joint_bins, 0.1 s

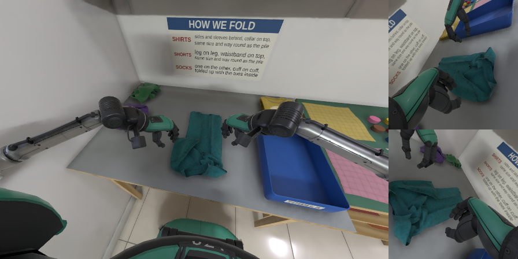R joints 56 53 -62 126 50 -63 27, 440 -71 122, 4 2 -100, 76 65 5, 26, tips 15 25 125, 21 65 126, 4 68 125, -12 69 121, -28 68 109. L joints 28 69 -33 134 64 -60 8, 394 159 120, 0 0 -100, -70 71 0, 28, tips 15 -25 124, 21 -68 125, 4 -68 125, -13 -68 122, -28 -69 109. Torso joints 252. Base. Head 9 43. Camera 131 13 521, 64 11 -76, 15 -99 -2

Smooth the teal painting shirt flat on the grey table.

130 121 126 119 123 129 131 46 128 129 128 128 126 128 128 127 128 128 127 128 128 127 128 129 122 125 129 119 123 137 55 128 128 128 128 129 128 128 129 128 128 129 128 128 129 128 128 128 128 128 128 128
